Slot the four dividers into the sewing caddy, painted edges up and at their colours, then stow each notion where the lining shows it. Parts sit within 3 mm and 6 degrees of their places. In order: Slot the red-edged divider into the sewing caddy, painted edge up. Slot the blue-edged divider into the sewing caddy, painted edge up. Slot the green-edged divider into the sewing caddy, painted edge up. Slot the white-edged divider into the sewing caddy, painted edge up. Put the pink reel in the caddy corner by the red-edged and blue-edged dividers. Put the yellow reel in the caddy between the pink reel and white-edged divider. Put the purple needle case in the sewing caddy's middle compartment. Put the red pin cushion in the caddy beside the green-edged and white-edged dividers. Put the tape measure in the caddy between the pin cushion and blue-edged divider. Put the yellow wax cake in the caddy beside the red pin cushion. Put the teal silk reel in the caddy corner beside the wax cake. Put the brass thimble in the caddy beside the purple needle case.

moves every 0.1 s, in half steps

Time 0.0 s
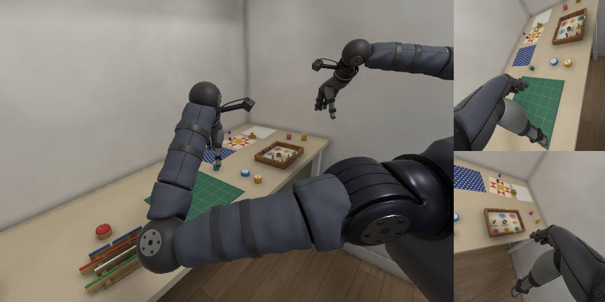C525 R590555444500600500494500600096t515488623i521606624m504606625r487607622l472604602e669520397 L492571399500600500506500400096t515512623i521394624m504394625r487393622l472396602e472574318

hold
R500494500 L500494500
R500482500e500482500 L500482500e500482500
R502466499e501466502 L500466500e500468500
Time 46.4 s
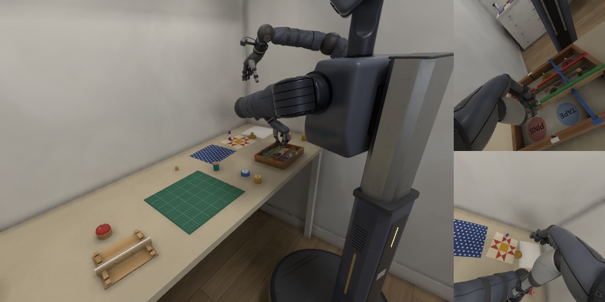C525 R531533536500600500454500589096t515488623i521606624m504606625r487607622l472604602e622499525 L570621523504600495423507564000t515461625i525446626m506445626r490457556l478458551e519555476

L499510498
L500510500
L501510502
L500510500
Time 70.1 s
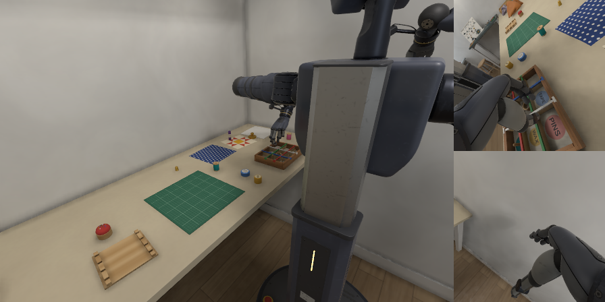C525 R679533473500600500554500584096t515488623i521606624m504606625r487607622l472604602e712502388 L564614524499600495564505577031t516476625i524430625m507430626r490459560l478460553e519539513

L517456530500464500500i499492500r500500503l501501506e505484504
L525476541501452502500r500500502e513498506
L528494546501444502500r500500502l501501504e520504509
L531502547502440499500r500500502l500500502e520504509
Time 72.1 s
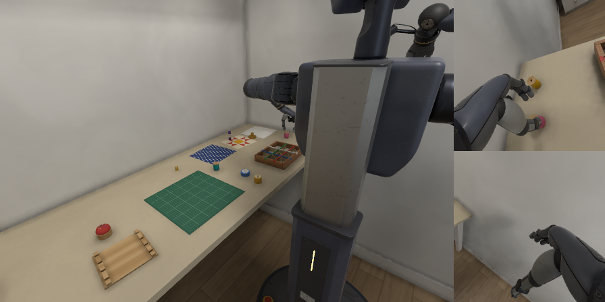C525 R679533473500600500554500584096t515488623i521606624m504606625r487607622l472604602e712502388 L594615572499600499402500521042t516482624i523425625m506424626r490460566l479461560e532542518

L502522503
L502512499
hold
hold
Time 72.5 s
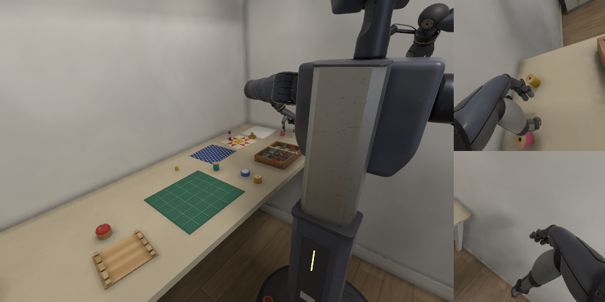C525 R679533473500600500554500584096t515488623i521606624m504606625r487607622l472604602e712502388 L595617572500600499402500520042t516482624i523425625m506424626r490460566l479461560e533544518

hold
L494496513502492499500
L490494528502480499500
L483494547500466500500
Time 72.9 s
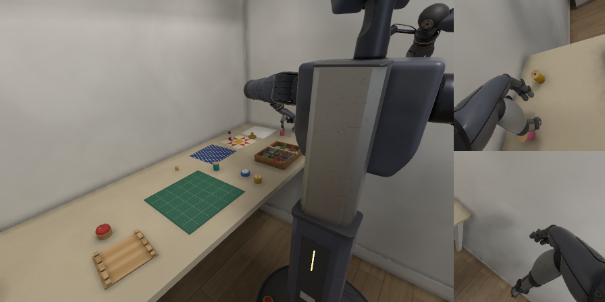C525 R679533473500600500554500584096t515488623i521606624m504606625r487607622l472604602e712502388 L593616576500600500400500510042t516482624i523425625m506424626r490460566l479461560e532544518

L481496558500458500500
L483498551503464501500e507496503
L490502535503476501500e509496503
L495502518500488500500
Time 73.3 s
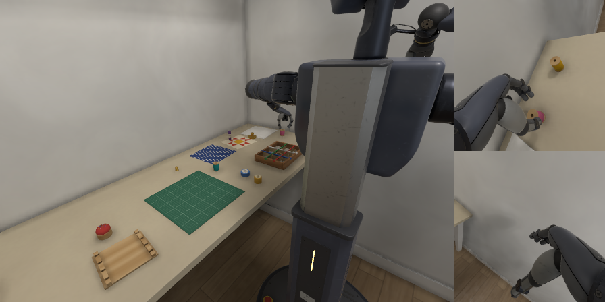C525 R679533473500600500554500584096t515488623i521606624m504606625r487607622l472604602e712502388 L590616586500600500401500486042t516482624i523425625m506424626r490460566l479461560e534543518

hold
hold
hold
L497500507502490499500
L494500516502480499500
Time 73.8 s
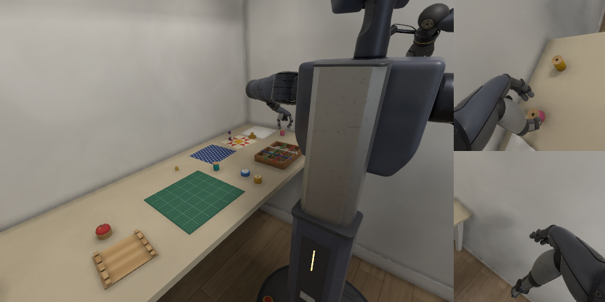C525 R679533473500600500554500584096t515488623i521606624m504606625r487607622l472604602e712502388 L590616587500600500401500483042t516482624i523425625m506424626r490460566l479461560e534544518

L493500519500478500500
L493498519500480500500
L498498511500488500500
hold
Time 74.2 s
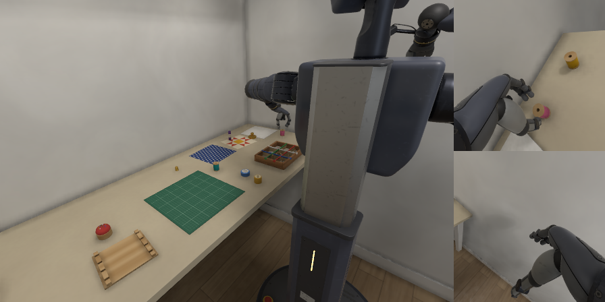C525 R679533473500600500554500584096t515488623i521606624m504606625r487607622l472604602e712502388 L589616591500600500405500470042t516482624i523425625m506424626r490460566l479461560e534543518

L500500500
hold
Lt499500500i500499500
Lt499503500i499495501m500505498
Lt499512501i497485502m499518487
Lt500523501i495479501m499530468
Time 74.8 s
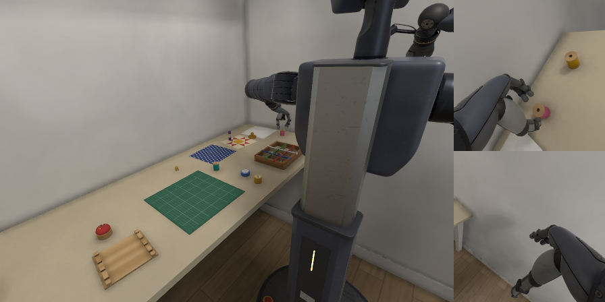C525 R679533473500600500554500584096t515488623i521606624m504606625r487607622l472604602e712502388 L589616591500600500405500470045t515485625i523419626m506431622r490460566l479461560e534543518

Lt501524499i495475497m500526458
Lt500519497i494483496m501514463
Lt500510497i496491497m501502480
Lm501500492
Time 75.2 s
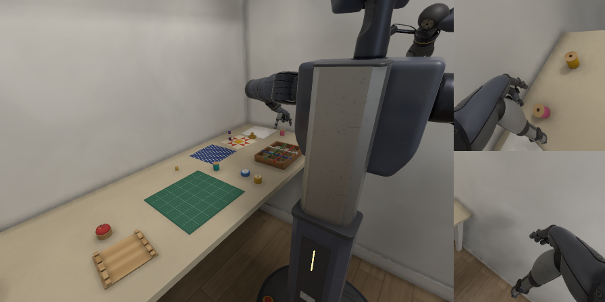C525 R679533473500600500554500584096t515488623i521606624m504606625r487607622l472604602e712502388 L589616591500600500405500470069t515510624i516395624m506456577r490460566l479461560e534543518

Lm500500497
hold
L500502500501498502500t500486502i500515502
L500510500t500482502i500518502
